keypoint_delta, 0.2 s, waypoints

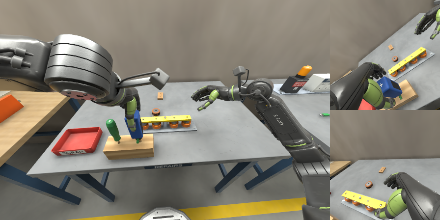R 148 305 410, -74 67 -8, -11 0 99, 72, tips 15 3 125, 21 91 126, 4 91 125, -12 91 122, -28 92 108. L -97 249 255, 2 100 2, 7 2 -100, 70, tips 15 -4 124, 21 -89 125, 4 -89 126, -12 -90 122, -28 -90 109. Base. Head -4 41. Camera 461, 0 65 76, 100 0 0

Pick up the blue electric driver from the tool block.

R500500500501500495500500504t500500500i500500500m500500500r500500500l500500500 L500521500499499512500499489t500494500i500506500m501505500r500505500l500504500
